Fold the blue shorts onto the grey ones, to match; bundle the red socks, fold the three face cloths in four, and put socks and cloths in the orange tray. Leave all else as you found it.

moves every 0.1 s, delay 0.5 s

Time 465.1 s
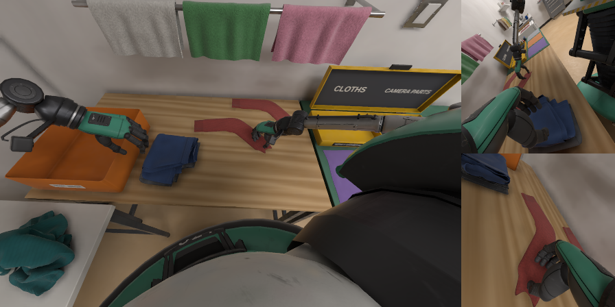C557 R540637354500600501433500574040t515520624i521574625m504574625r487575621l473576609e612545291 L429596315504600501401504485040t515481624i521426625m504426625r487425622l472424609e382547233 E478554

R520502491499499500500
R520502491499498499500m500499501
R520502492
R519502492499499500500t500499501
R518502492499499500500
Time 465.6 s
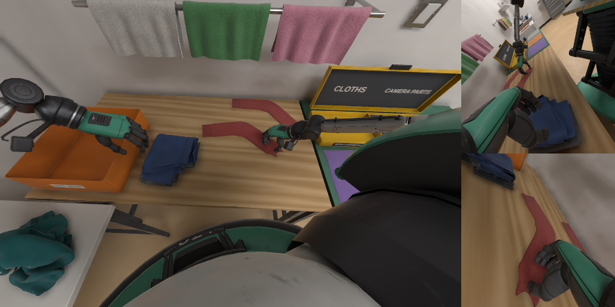C557 R551637350500600501430499572039t515520624i521574625m504575625r487575621l473576609e616538286 L429596315504600501401504485040t515481624i521426625m504426625r487425622l472424609e382547233 E478554

R517502493
R515502493499499500500i500500501
R515502494500498500500t500500499
R514502494
R512502495
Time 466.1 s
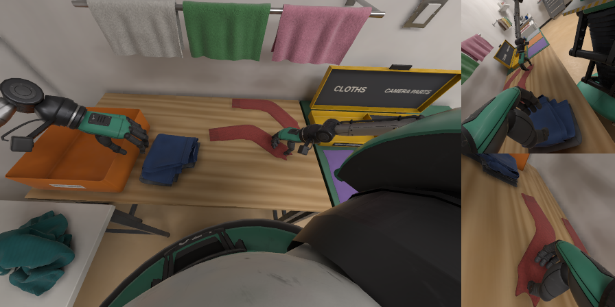C557 R560637345500600501428499570039t515520625i521574625m504574626r487575621l473576609e618532282 L429596315504600501401504485040t515481624i521426625m504426625r487425622l472424609e382547233 E478554

Rt500499500
R503502499i500498499m500500499
R502502500
hold
hold
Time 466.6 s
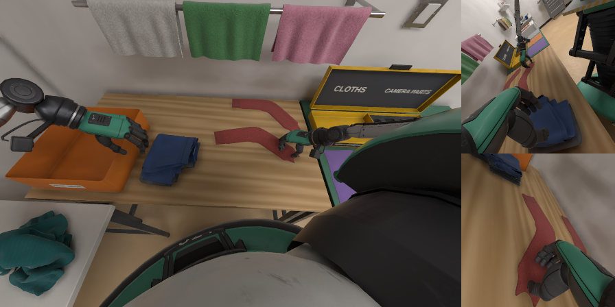C557 R567637343500600501427499568039t515520624i521575626m504574626r487575621l473576609e620529280 L429596315504600501401504485040t515481624i521426625m504426625r487425622l472424609e382547233 E478554

hold
Rm501501500
R500500500l500499500
R500496501t500504500i500498500m500499500r500495500l500495500
R501490502499500500500t501512498i500495499m500497500r500494500
R501484503499501499500t501519496i500491498m499495499l500496500
R500480504499502499500t501517496i500491498m500495499r500496500l500497500
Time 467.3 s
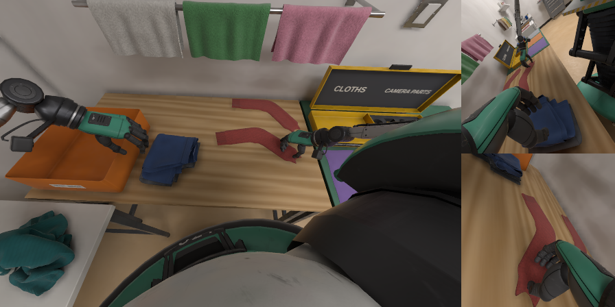C557 R568637342500600501427499568039t515520624i521574625m504574625r487575621l473576609e620529280 L429596315504600501401504485040t515481624i521426625m504426625r487425622l472424609e382547233 E478554

R499481506499502500500t499491502i500504501m500501501r500504500l500503500
R500488505t499485503
R499497502500501500500
hold
R500500500
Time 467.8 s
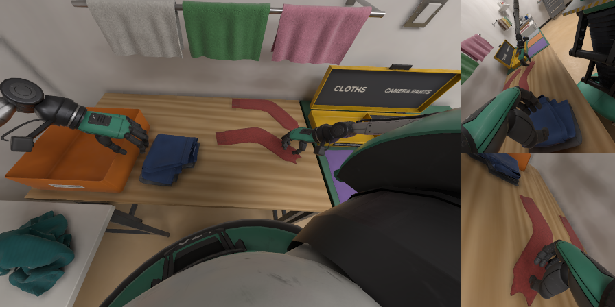C557 R568632343501600500428501569017t516536621i521565624m504570624r487569621l473571609e620525278 L429596315504600501401504485040t515481624i521426625m504426625r487425622l472424609e381547233 E478554

hold
hold
R499500500
R498500500 B500499499
R495500501500499500500 B500499496
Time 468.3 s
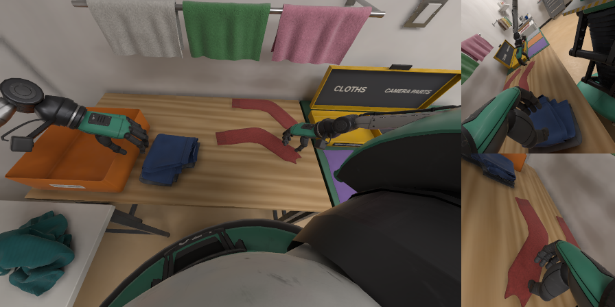C557 R568629344501600499429501570036t515521624i521573625m504572626r487573621l473575609e620524277 L429596314504600501401504485040t515481624i521426625m504426625r487425622l472424609e381547233 E478554

R493500502 B500498494
R491500502500498500500 B501497492
R489500502500498500500 B501496491
R487500503500498500500 B501496489
R484500502500497500500 B501495487
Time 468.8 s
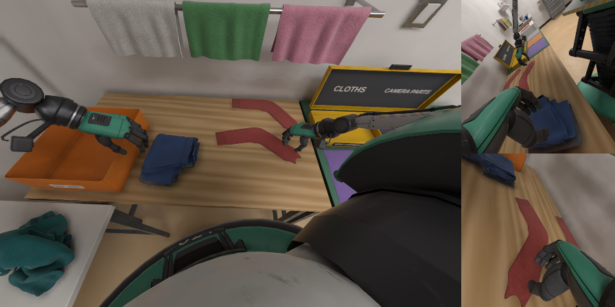C557 R567629345501600499429501570036t515521624i521573625m504572626r487573621l473575609e620525278 L429596315504600501401504485040t515481624i521426625m504426625r487425622l472424609e382547233 E478554

R482499502500497500500 B501494484
R480500503500496500500 B501493483
R478500503500496500500 B501493482
R477500503500496500500 B501493480
R476499503500496500500 B501492479
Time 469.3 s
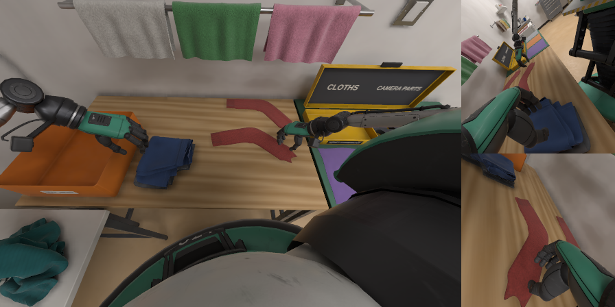C557 R560629346501600499426501567036t515521624i521573625m504572626r487573621l473575609e619528280 L429596315504600501401504485040t515481624i521426625m504426625r487425622l472424609e382547233 E478554

R474499502500496501500 B502492478
R473500502500495501500 B502491477
R472500502500495500500 B502491476
R471500501500495500500 B501491476
R471499500500495500500 B501491476
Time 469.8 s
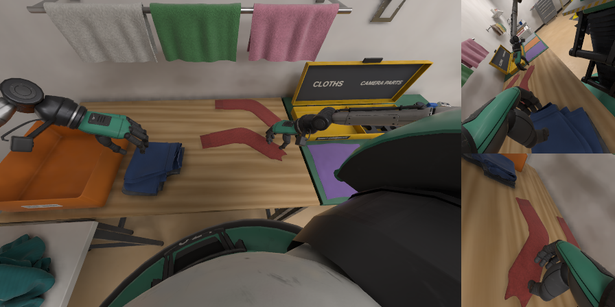C557 R549629347501600499421502562036t515521624i521573625m504572626r487573621l473575609e617534284 L429596315504600501401504485040t515481624i521426625m504426625r487425622l472424609e382547233 E478554

R471499500501495500500 B502490476
R471500499501495500500 B502490475
R471501499500495500500 B502491475
R472500499500495500500 B502491476
R472499498500495500500 B502491477
